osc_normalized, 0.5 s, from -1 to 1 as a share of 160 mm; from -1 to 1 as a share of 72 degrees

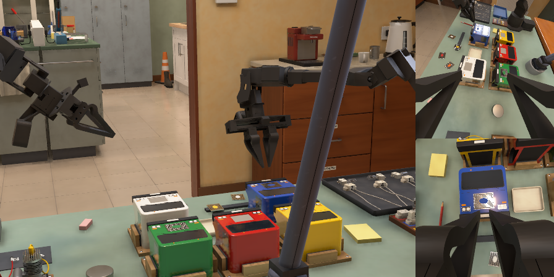R 410 -168 127, -42 3 -91, 7 100 -1, 13. L 351 202 250, -8 -75 -66, -99 0 13, 66. Camera -676 387 494, 91 -35 -25, -36 -93 -2

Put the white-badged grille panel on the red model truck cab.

[0.217, 0.024, 0.017, -0.026, -0.067, -0.373, -0.67, 0.000, 0.000, 0.000, 0.000, 0.000, 0.000, -1.00]
